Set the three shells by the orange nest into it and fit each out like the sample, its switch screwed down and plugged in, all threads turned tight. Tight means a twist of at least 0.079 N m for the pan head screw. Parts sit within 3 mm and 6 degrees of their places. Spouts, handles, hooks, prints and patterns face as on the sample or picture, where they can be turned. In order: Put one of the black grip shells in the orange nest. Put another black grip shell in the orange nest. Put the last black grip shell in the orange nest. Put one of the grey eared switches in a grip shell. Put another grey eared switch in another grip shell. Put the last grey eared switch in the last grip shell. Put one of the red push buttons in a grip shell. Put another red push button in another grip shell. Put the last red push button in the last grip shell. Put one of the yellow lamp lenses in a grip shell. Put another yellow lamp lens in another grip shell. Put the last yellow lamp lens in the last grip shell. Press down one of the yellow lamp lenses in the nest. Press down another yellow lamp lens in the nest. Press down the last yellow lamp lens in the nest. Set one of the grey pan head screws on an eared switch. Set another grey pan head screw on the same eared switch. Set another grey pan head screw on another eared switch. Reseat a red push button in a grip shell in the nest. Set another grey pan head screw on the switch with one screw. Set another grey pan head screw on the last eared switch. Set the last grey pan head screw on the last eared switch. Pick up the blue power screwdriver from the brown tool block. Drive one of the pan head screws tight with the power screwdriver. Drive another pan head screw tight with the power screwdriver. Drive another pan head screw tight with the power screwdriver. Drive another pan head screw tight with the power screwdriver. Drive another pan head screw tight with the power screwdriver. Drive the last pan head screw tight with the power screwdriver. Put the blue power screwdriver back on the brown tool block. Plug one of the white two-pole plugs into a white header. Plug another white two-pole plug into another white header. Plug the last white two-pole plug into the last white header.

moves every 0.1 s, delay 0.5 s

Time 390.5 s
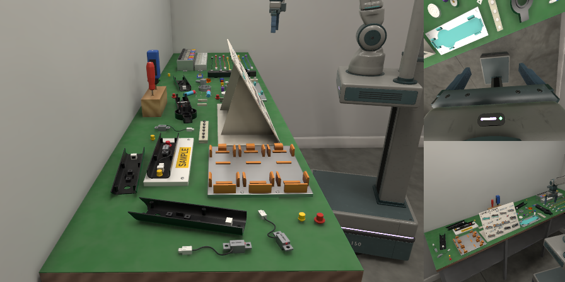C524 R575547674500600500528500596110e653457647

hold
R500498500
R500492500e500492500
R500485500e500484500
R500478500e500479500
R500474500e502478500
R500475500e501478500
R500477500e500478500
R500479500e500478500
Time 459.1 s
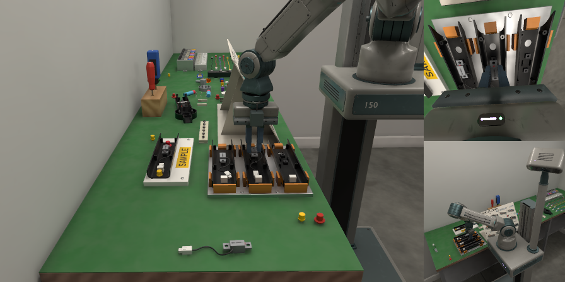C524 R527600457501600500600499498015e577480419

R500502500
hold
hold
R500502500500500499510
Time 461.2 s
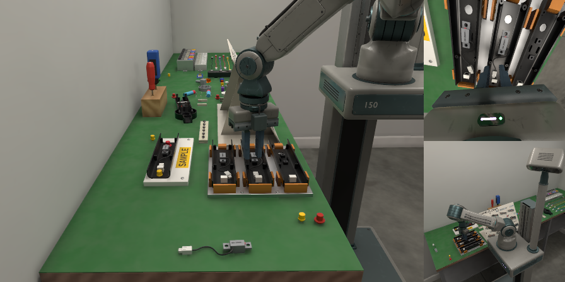C524 R524596440501600500596499529021e583479416

R494499465499480501500
R494500466500480501500
R494500465500481500500
R494500464500481500500
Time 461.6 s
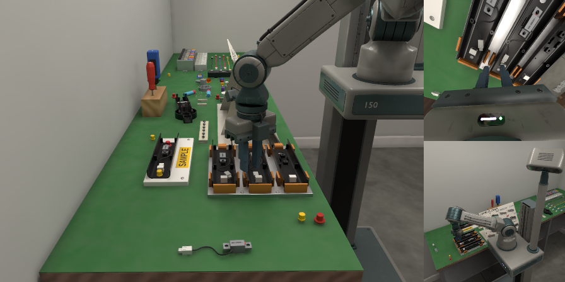C524 R521596426501600501583499556024e586482414

R493500465499480500500
R494500465499480500500
R493500465500481500500
R494500465500481500500e497516496
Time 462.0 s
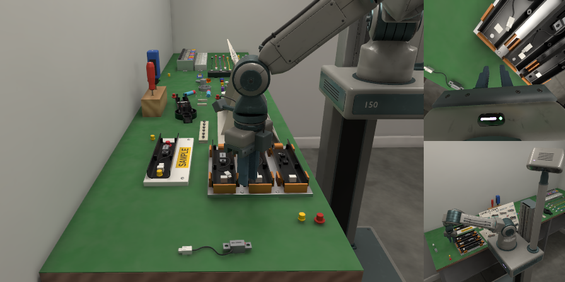C524 R518596411500600501564499577024e588485411

R494500465499480500500
R494500465499480500500
R494501466500481500500
R495504470500483500500
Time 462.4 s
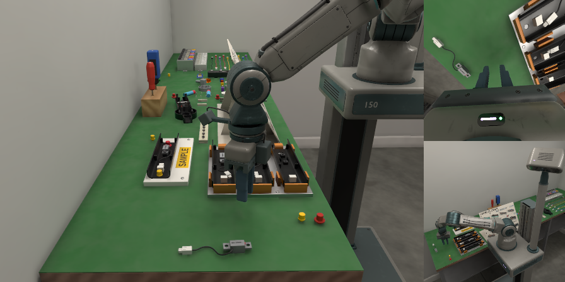C524 R515596396500600500539500592024e587489410

R496507477499488500500
R498511489499494500500
R499511497
hold
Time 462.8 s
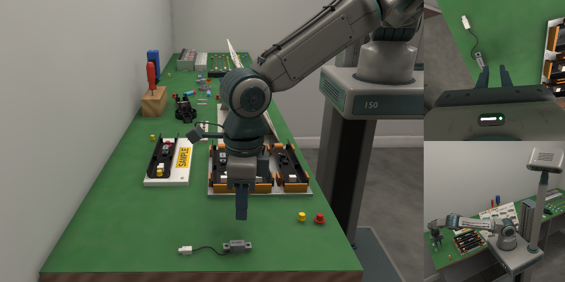C524 R512596381500600500512500599024e584495409

hold
hold
hold
R500504500
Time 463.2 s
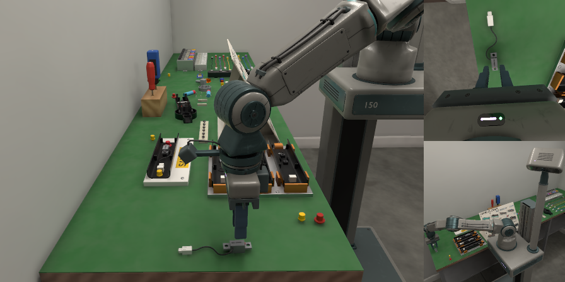C524 R510600374500600500497500600024e580502409

R500509501
R501514501500499501500
R501515500
R501513500
R499509500
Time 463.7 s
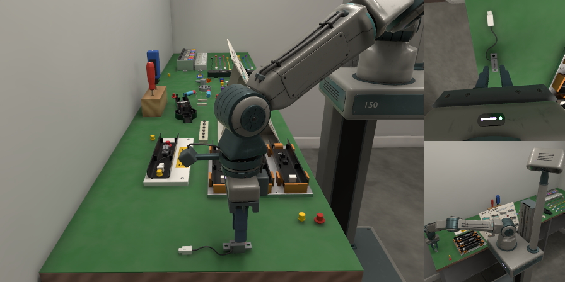C524 R510601374500600500497500600024e580503409

hold
hold
R501500500
R501500501500500500476
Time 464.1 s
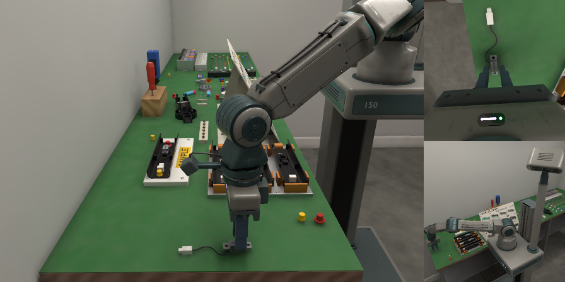C524 R511606374500600500496500600024e580506409

hold
R500500500
hold
hold
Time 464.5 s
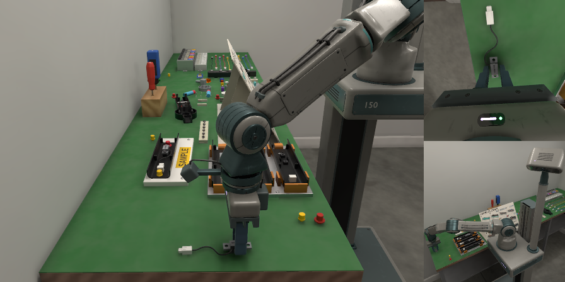C524 R510608374499600500496500600024e579508409

hold
R500493500
R499485500
R496473500e503488500
R491465500
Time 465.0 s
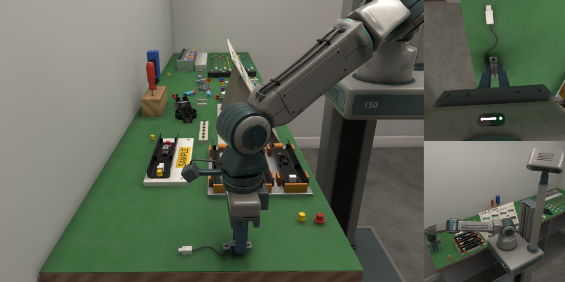C524 R511608374499600500496500600015e579507409

R485459499
R480457499
R481458499
R485460500
R493465503500498500500
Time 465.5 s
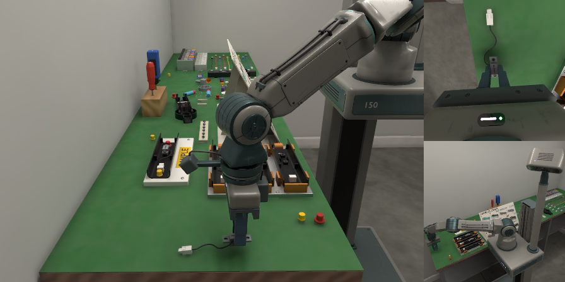C524 R510602374499600500496500600015e580504409

R501472509500495500500
R510484518500490500500
R516493527500485500500
R519498532501482500500e520471503
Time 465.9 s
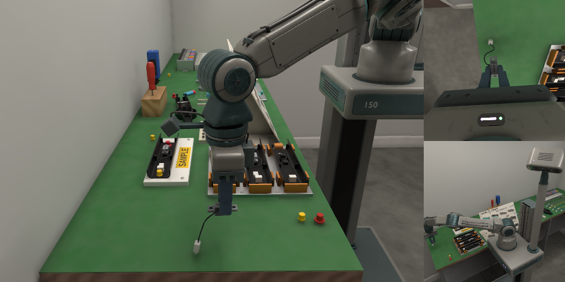C524 R503585374499600500496500600015e577498412

R520499534501481500500e519472505
R520500534501480500500e516472508
R519499535500480500500e512471511
R519499535500481499500
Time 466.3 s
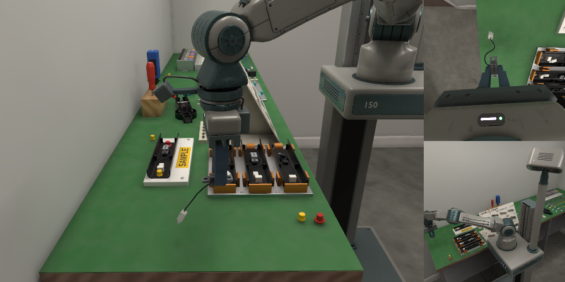C524 R502573377499600500489500599015e578489414

R520500534501481499500
R519500534501481500500
R520500534501480500500
R519499535500481500500
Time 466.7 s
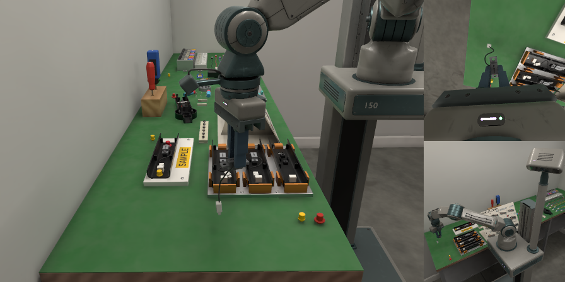C524 R511573391499600500462500593015e586476417

R519500535500481500500
R519500535500481500500
R520500534501480500500e503480519
R519499534501480500500e502481519
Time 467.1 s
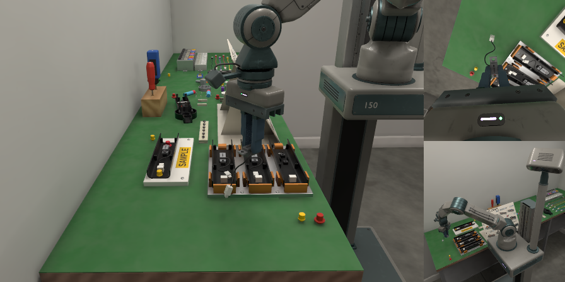C524 R519573405500600500438500578015e590465423

R519499534501481499500e501482522
R519500534500481499500e499482524
R519500535500481500500
R520500534500481500500
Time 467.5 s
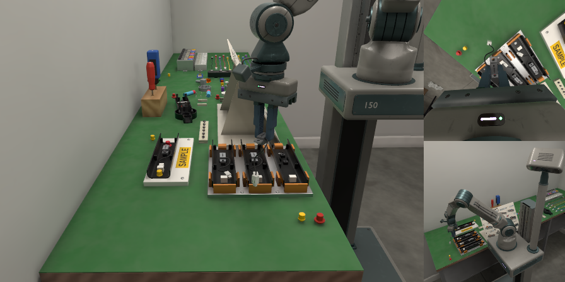C524 R528573420499600499418500558015e591454432

R519501533501481500500
R515505527501485500500
R511511519500489500500
R506518510500494499500
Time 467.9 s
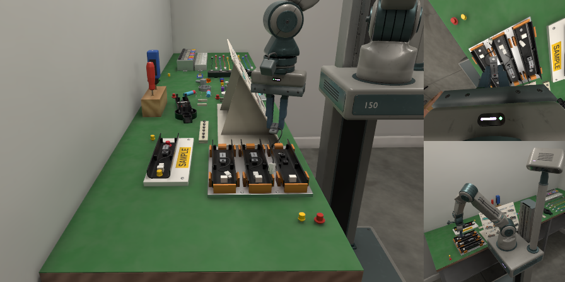C524 R536573434500600500405500533015e591446441

R502523505
R500526504
R501527505
R502526507
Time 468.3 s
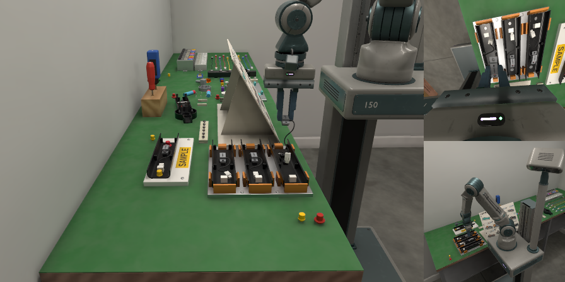C524 R544574447500600500400500507015e590440451

R502524509
R502522510
R502521510
R502518508
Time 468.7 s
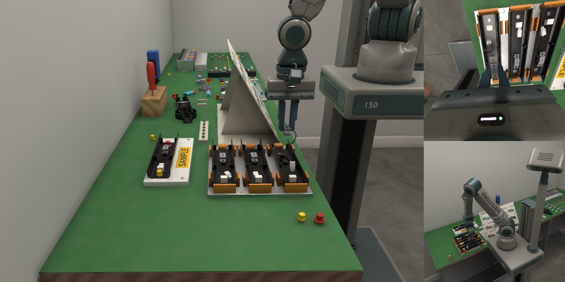C524 R546583450500600500400500502015e582444451

R501513505
R501507503
hold
hold
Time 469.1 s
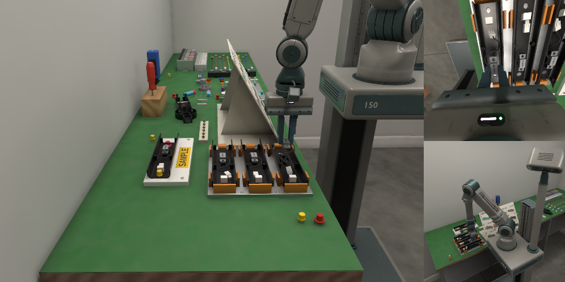C524 R547593454500600500400500502015e571450454

hold
hold
hold
hold
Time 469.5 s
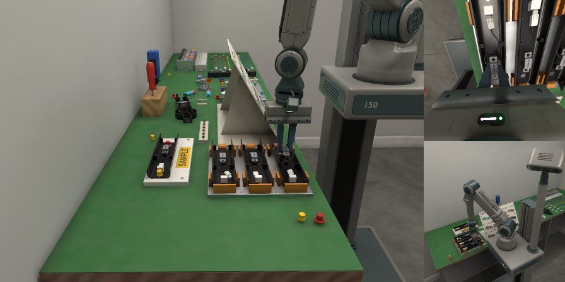C524 R547599456500600500400500502015e563454458

hold
R500503501500499501500
R499507502
R499509502500499500500
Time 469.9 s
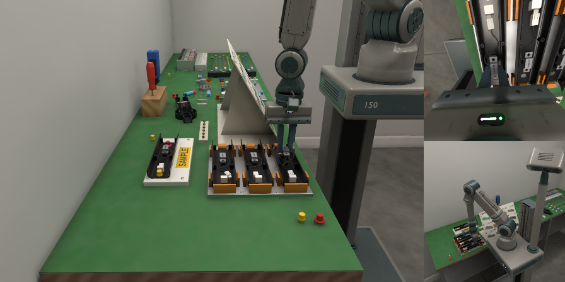C524 R547599456500600500400500502015e563454458

R500509500
R501508500
R500507500
hold
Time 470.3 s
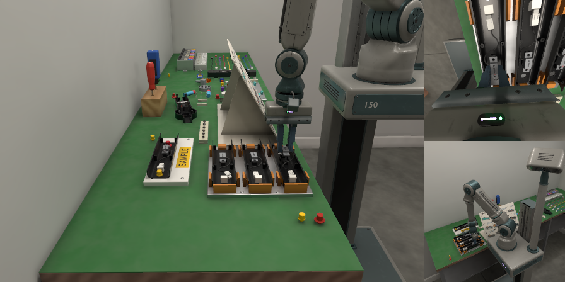C524 R547599456500600500400500501015e562454458

hold
hold
hold
hold
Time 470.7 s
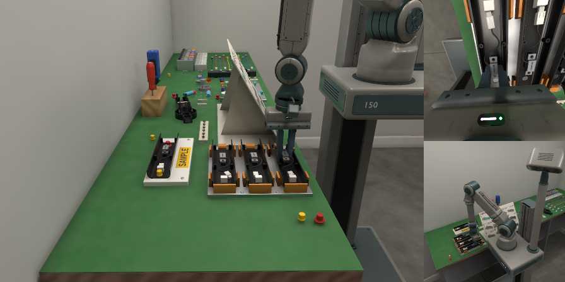C524 R547603457500600500400500500015e558457460

R500502500500500500510
R500502500500500500506
hold
hold
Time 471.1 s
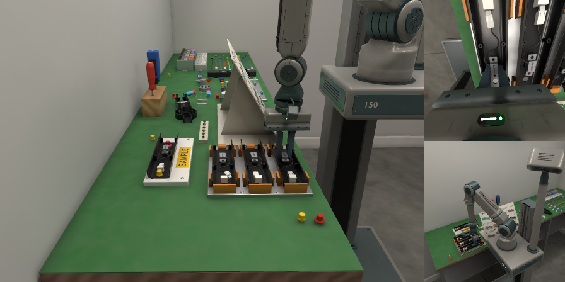C524 R547604457500600500400500500015e557458461

hold
hold
hold
hold
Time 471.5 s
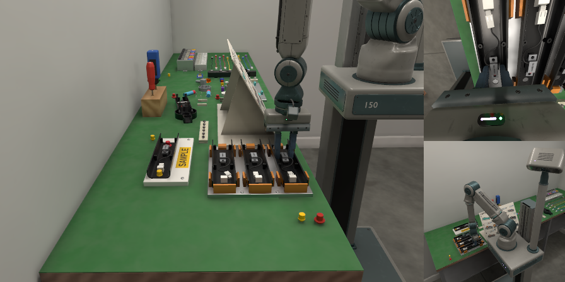C524 R547604457500600500400500500021e557458461

hold
hold
hold
hold
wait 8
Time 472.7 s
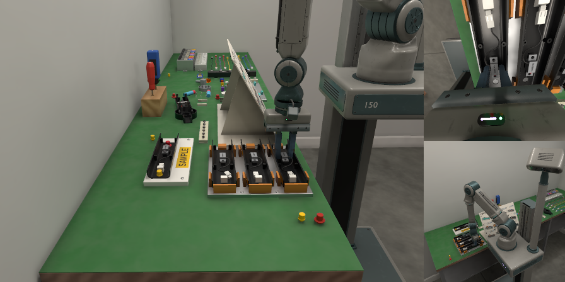C524 R547604457500600500400500500021e557458461

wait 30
R501498500
R500492500
R500486498500501500500
R502482489500504500500
R503482478500507500500e536489467
R504489461500512500500e541497454
R505496448500516500500
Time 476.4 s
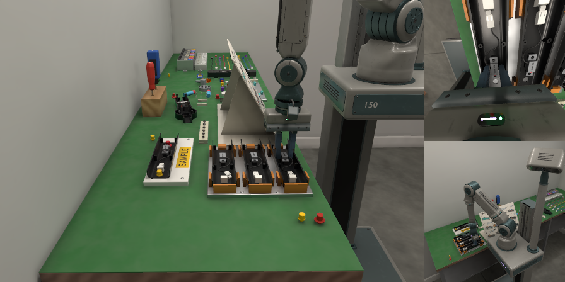C524 R547604457500600500400500500021e557458461

R506500443500518500500
R506500443500518500500
R507500443500518500500
R507500442500518500500
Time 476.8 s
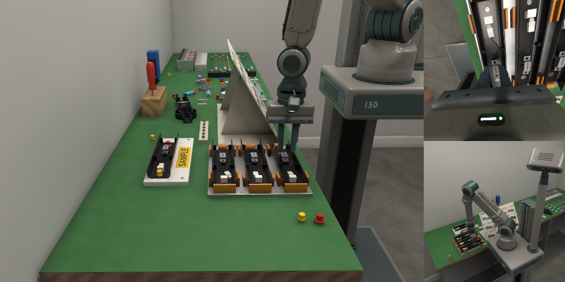C524 R548597451500600500400500508021e567453453

R507500442500518500500
R506501444500518500500e537523470
R506503449500517500500
R505505455500515500500
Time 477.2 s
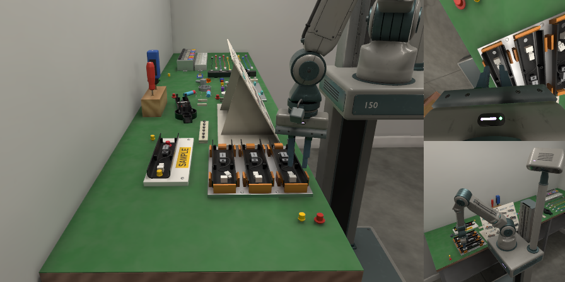C524 R550596427500600500406500533021e584457433

R502509473499509500500
R501512490499504500500
R500509499
hold
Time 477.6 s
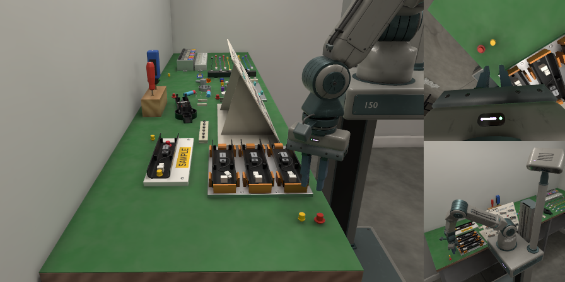C524 R552596403500600500417500556021e600466418

hold
hold
hold
R500505501
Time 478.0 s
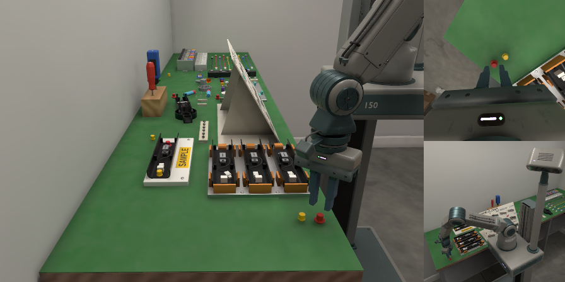C524 R553600393500600500425500566021e605473412

R501510501
R501513501500500501500
R501514501
R501512501
R500509500
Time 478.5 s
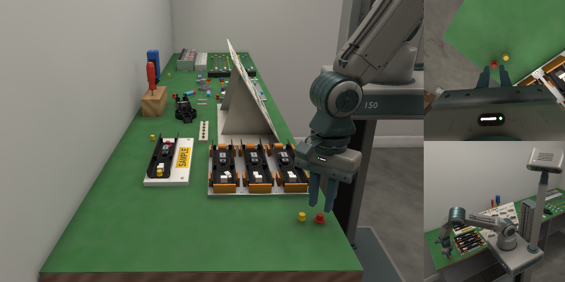C524 R553601393500600500424500566021e604474412

R500505500
R500502500
hold
R500500500500500500479
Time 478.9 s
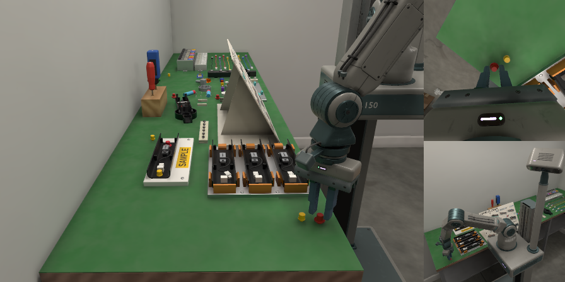C524 R553606394499600500425500566021e603476411

hold
hold
hold
hold
hold
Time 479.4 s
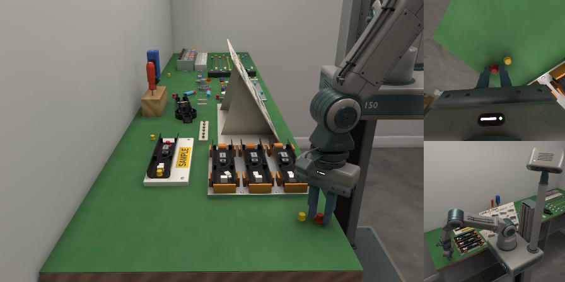C524 R553608394499600500424500565021e602478410

R500492500
R500484500
R499476502500501500500
R498474504500503500500e511485506
R495477507500506500500
R494483510501509500500
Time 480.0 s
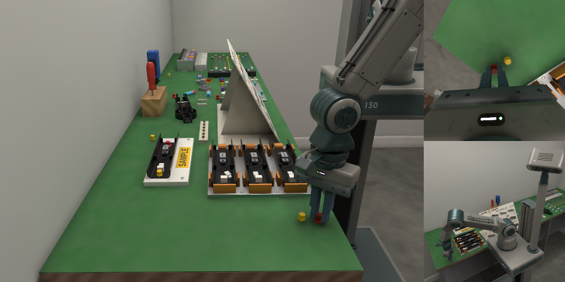C524 R553608394499600500424500565012e602478410

R491489514501513500500
R489494516500516500500
R487498519500519500500
R486499520500520500500
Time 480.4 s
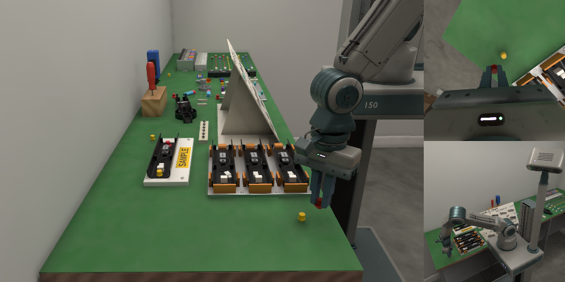C524 R553598395499600500426500568012e605472412

R486500521500519500500
R486500521500519500500
R486500521500519500500
R487500520500520500500
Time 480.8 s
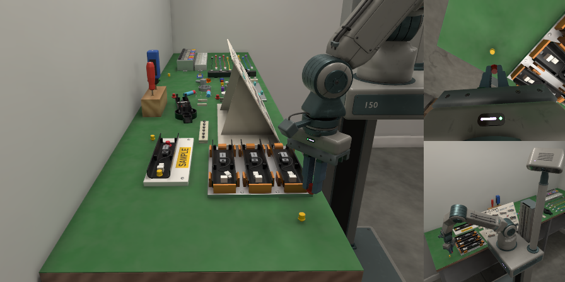C524 R549594401499600500441499581012e605469414

R487500520500520500500e491504500
R487500520500519500500e491504500
R486500520500519500500e490504501
R486500521500519500500e489504501
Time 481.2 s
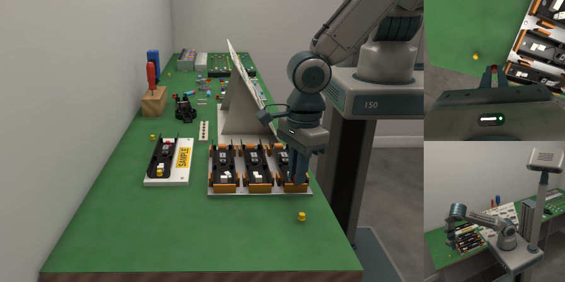C524 R543594410500600500466499594012e601469415

R487500521500519500500e489504501
R487500521500520500500e489504501
R487500521500520500500
R487500520500519500500
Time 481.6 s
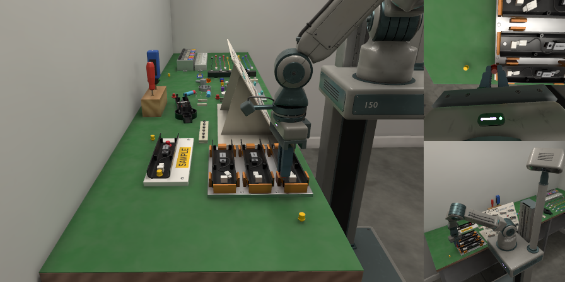C524 R538594418500600500494499600012e597470416

R486500520500519500500
R486500520500519500500
R486500521500519500500
R487499521500520500500
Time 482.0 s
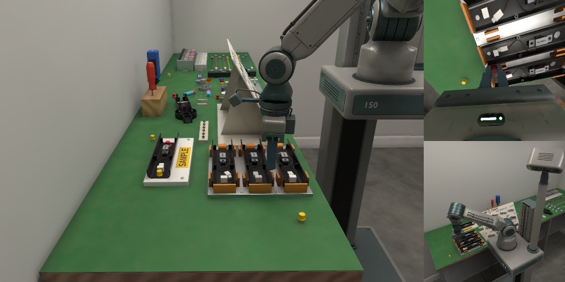C524 R532594427500600500523500597012e592472416

R487500520500520500500
R487500520500519501500
R487500520500519501500e488508502
R487500521500519500500e487509502
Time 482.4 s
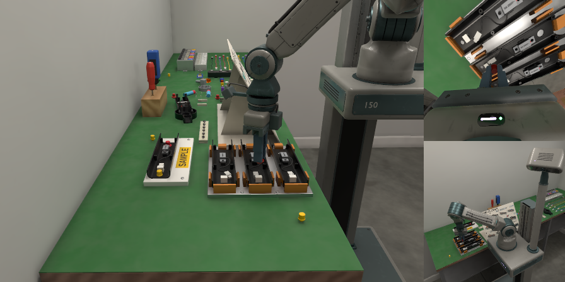C524 R527594436500600500549500587012e587474418

R487500520500519500500e486509503
R486500521500520500500
R486500520500520500500
R486500520500519500500
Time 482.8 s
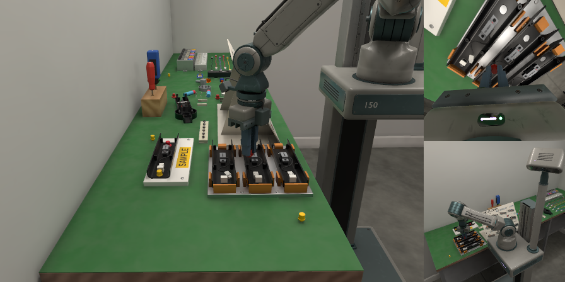C524 R521594444500600500572500570012e581476419

R487500520500519500500
R487500521500519500500
R487499520500519500500
R487500520500519500500
